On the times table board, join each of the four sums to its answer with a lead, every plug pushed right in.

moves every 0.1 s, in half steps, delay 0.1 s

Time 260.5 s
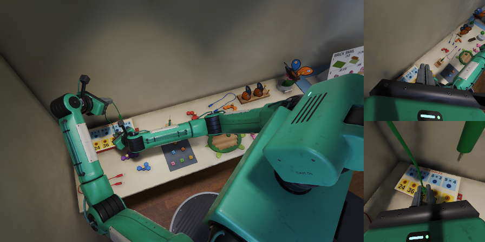C558 R431750382440562550563498578011e554708377 L438681386539566564586500448001e454686276

R500496500 L500498500
R488498508500500503500 L491504508
R472502517 L476514519
R455502530501500504500 L459524529
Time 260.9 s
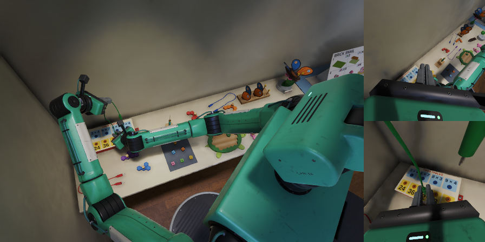C558 R429750383439561550563499578010e554707377 L436682387539566564585500448001e454686277

R443504538501500504500 L446530536
R446510536501500504500 L447528534
R456514529 L456524529
R475522517 L466520522
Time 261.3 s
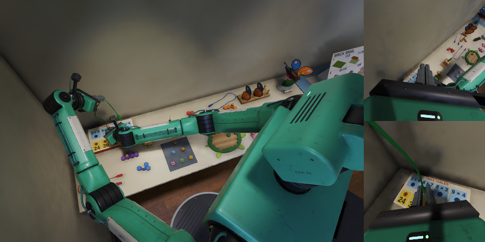C558 R418752390438559551563500577010e544702375 L425688395539566564585499448001e453679284

R488528508 L474514519
R497526503 L479512516
R500518500 L485508511
R504510499 L494502505499500501500
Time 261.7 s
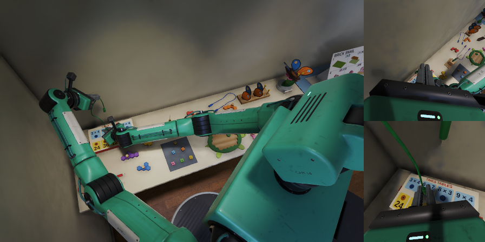C558 R415758392438559551563500577010e539700371 L419692399539566564585500448001e453673289

hold
hold
L503498497
hold
